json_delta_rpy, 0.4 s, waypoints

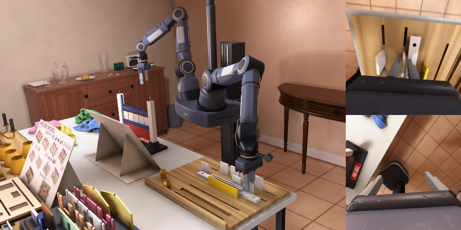R 269 -410 298, 0 0 -100, -52 -85 0, 110. L 193 724 52, 0 0 -100, 95 30 0, 20. Base. Camera 865 1778 737, -32 -90 -29, -93 35 -7

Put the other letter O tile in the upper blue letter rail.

{"right": {"position": {"x": -0.1, "y": 0.2, "z": 0.1}}, "left": {"position": {"x": 0.1, "y": -0.2, "z": 0.0}, "rotation": {"roll": -0.1, "pitch": 0.0, "yaw": 0.0}, "grip": 0.00}, "base": {"forward": 0.1, "left": 0.1, "turn_left": 0.0}}
